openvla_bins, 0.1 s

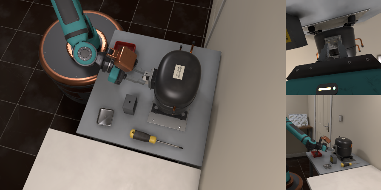R 1 -66 855, 92 34 20, 26 -90 35, 29. Camera 864, -3 -37 -93

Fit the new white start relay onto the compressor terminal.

130 128 128 128 128 128 1
